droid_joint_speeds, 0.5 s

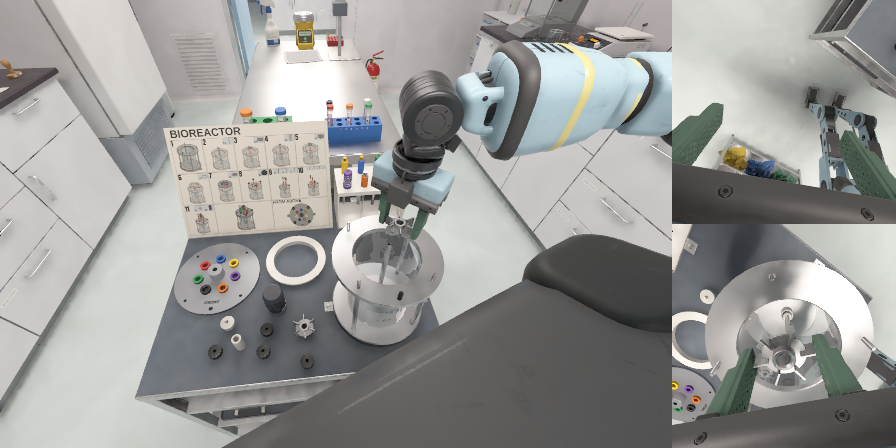R joints 132 62 -111 123 98 -83 122, 399 -287 256, 0 0 -100, -89 -45 0, 53. L joints 128 87 -78 126 -70 114 -136, 308 410 386, 0 0 -100, 0 -100 0, 110. Torso joints 462. Base. Head -26 47. Camera 150 -36 618, 61 -30 -74, -44 -90 0

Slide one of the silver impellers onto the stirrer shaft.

[-0.08, -0.08, 0.00, 0.09, -0.05, 0.07, 0.17, 0.63, 0.00, 0.00, 0.00, 0.00, 0.00, 0.00, 0.00, 0.00, 0.000, 0.000, 0.000, 0.000, 0.00, 0.00]
